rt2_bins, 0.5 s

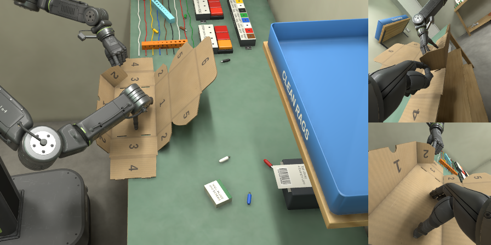R 504 -119 874, -3 5 -100, 26 96 4, 81, tips 12 -9 104, 18 88 105, 4 87 106, -10 90 102, -24 88 86. L 456 115 889, 13 -28 -95, -41 86 -31, 0, tips 27 -66 79, 24 -91 103, 4 -34 54, -8 -32 50, -18 -31 46. Base. Camera 478 -1079 1835, 13 68 -72, 98 -18 0

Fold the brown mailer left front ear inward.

0 128 127 128 128 128 128 1 128 128 128 128 128 128 127 130 127 128 128 128 128 128 128 117 88 121 129 128 85 255 128 128 128 128 127 127 128 128 128 128 128 128 128 128 128 128 128 128
